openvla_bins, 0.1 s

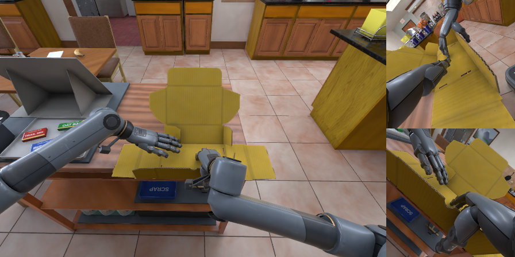R 36 151 606, -6 65 76, -15 -76 64, 96, tips 18 -8 122, 29 106 123, 6 108 125, -18 107 121. L -152 103 660, 7 70 71, -99 16 -5, 29, tips 58 -103 74, 33 -143 96, 6 -153 101, -22 -144 97. Base. Head 0 45. Camera 1399, 0 -71 -71

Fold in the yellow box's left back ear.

128 128 128 128 128 128 222 128 128 128 128 128 128 128 128 128 128 128 128 121 129 124 126 128 127 75 128 128 128 128 128 128 128 128 128 128 128 128 128 128 128 128 128
